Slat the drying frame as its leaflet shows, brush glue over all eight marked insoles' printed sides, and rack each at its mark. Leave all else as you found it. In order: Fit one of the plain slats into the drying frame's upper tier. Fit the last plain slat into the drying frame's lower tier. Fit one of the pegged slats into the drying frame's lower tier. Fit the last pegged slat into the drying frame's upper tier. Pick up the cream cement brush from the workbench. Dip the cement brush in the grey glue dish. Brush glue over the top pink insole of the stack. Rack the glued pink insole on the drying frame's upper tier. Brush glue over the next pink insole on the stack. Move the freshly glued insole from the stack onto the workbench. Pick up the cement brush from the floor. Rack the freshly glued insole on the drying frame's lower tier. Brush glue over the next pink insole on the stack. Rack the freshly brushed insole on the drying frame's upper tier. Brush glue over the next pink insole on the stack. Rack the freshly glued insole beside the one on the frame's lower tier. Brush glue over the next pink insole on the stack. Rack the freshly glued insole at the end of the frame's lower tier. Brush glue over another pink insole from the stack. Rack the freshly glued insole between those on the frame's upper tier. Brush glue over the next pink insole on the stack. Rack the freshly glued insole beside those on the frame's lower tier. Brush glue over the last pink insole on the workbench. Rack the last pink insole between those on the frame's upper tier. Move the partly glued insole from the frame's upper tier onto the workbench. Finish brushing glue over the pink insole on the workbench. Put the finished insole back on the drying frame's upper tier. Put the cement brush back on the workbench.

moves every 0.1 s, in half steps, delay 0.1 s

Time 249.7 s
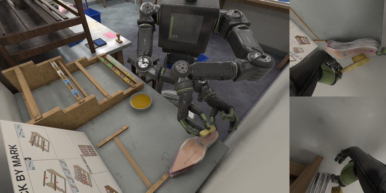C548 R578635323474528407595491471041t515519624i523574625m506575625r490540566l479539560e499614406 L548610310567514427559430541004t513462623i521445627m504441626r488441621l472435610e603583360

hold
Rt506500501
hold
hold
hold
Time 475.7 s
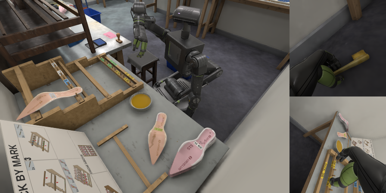C548 R487611435461590483543502410059t513510625i521584626m504585626r490540566l479539560e498603527 L592843399488598487466508594025t515473624i521433625m504434626r487433622l472430610e604727447

L500492497
L503492500498502499500t500501500
Lt499501500
hold
Lt499500500
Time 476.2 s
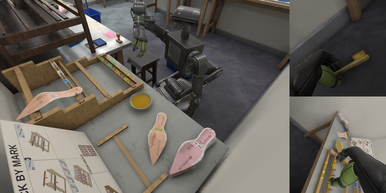C548 R487611435461590483543502410059t513510625i521584626m504585626r490540566l479539560e498603527 L592842399488598486467509594025t516473624i521433625m504434626r487433622l472430610e607726447

hold
hold
L501500498
hold
hold
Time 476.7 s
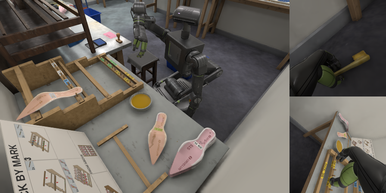C548 R487611435461590483543502410059t513510625i521584626m504585626r490540566l479539560e498603527 L592842398488598486467509594025t515473624i521433625m504434626r487433622l472430610e606726447

hold
Lt500493500i500506500m500507499r500507500l500505500
Lt501486499m500508499
Li500506500r500508500
Li500506500m500503500r500505499
